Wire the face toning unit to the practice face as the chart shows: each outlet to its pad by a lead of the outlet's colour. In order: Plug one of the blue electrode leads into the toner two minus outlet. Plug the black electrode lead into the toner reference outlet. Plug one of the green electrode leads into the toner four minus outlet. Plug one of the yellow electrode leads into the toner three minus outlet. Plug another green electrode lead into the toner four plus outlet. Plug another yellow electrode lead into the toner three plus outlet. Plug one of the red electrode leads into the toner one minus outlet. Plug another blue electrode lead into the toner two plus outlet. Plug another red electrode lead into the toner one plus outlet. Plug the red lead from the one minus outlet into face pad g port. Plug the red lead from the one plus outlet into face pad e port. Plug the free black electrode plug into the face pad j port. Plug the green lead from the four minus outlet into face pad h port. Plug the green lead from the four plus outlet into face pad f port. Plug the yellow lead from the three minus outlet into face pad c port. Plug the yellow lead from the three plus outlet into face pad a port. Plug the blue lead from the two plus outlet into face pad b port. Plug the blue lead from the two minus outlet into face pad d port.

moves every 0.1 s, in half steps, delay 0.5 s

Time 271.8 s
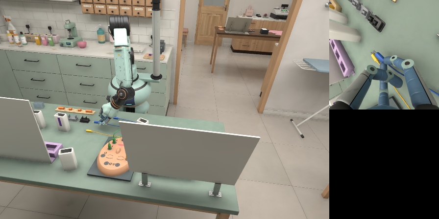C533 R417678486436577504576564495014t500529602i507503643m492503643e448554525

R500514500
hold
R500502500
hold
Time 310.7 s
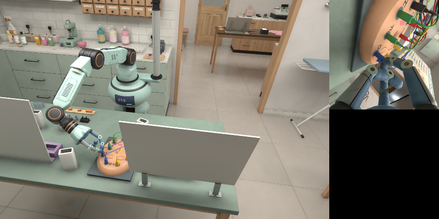C533 R435670420579555473552417483012t500528600i506503643m493503643e410592509

Ri503502503m498502503
Rt500500499i500501504m501501504
Rt500500498
Rt500500499
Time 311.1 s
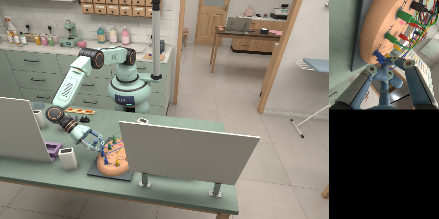C533 R435669420579555473552417483020t500528602i510507643m489507643e410592509

hold
Rt500500501
Rt500500501
Rt500500501
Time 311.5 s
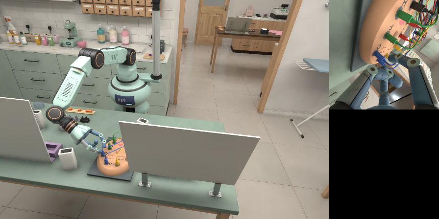C533 R435670420579555473552417483029t500528602i517510645m483510645e410592509

hold
R498498502
R489482506
R475462513
R463444531
R457434548
R454426566
R453426582
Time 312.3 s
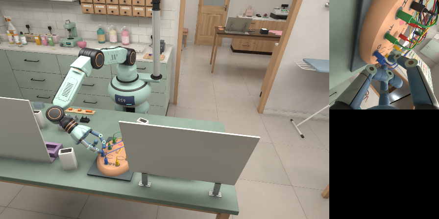C533 R435670420579555473552417483026t500528602i515509647m485509647e410592509

R451426590
R451428590
R450430584
R451436572
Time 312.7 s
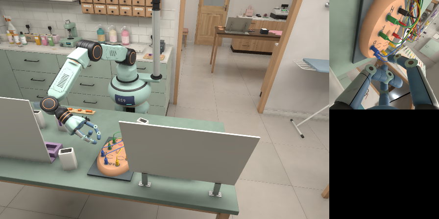C533 R428658427579555473552416483026t500528602i515509647m485509647e407580514

R457448548
R468464528
R475478511
R483486503
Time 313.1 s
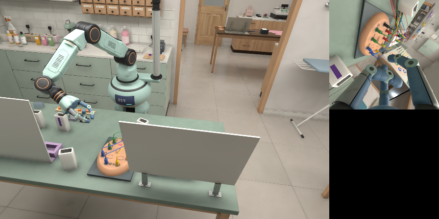C533 R417642445579555472552416483026t500528602i515509647m485509647e405561527

R490496498
R494502499
hold
hold
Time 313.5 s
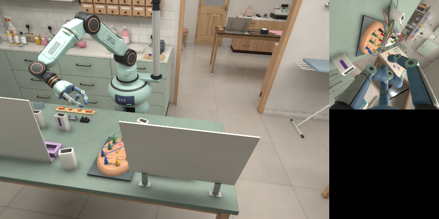C533 R408631457579555473552417483026t500528602i515509647m485509647e403553535

hold
Rt500496512i511506500m489506500
Rt500483529i512507500m488507500
Rt500478531i512507500m488507500
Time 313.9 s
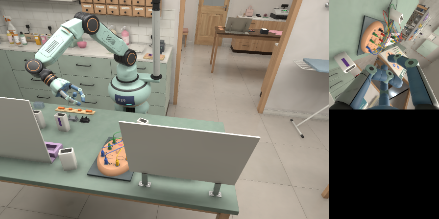C533 R405629457579555473552417483026t500528602i515509647m485509647e402553535

Rt500481518i514508500m486508500
Rt500480511i513508500m487508500
Rt500480509
Rt500480508
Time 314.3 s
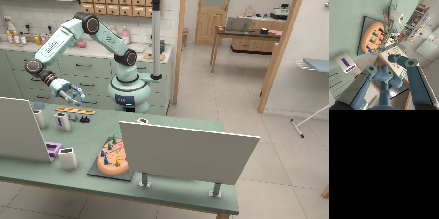C533 R405630457579555473552417483028t500528605i517510647m483510647e402554535

Rt500486502
Rt500486501
Rt500486500i501500500m499500500
Rt500472505
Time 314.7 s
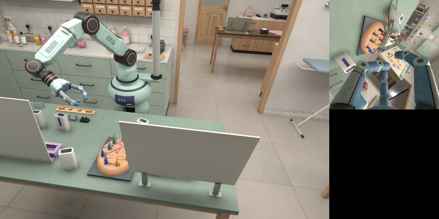C533 R405630457579555473552417483036t500507633i531518647m469518647e402553535

hold
hold
hold
hold
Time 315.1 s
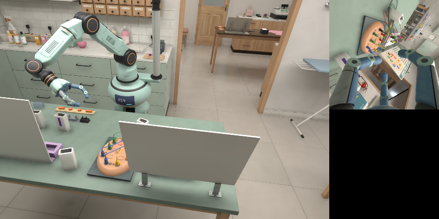C533 R405630457579555473552417483054t500483642i538522647m462522647e402553535

hold
hold
hold
hold
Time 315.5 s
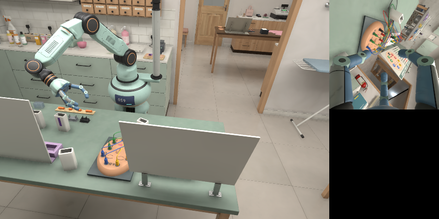C533 R405630457579555473552417483072t500457646i539522647m461522647e402553535

hold
hold
hold
hold
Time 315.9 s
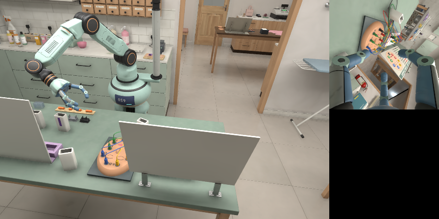C533 R405630457579555473552417483073t500455646i539522647m461522647e402553535

hold
hold
hold
hold
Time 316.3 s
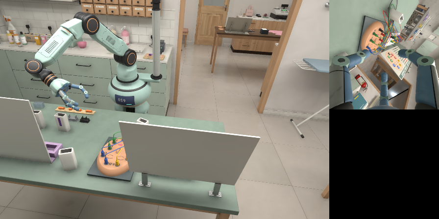C533 R405630457579555473552417483073t500455646i539522647m461522647e402553535

done
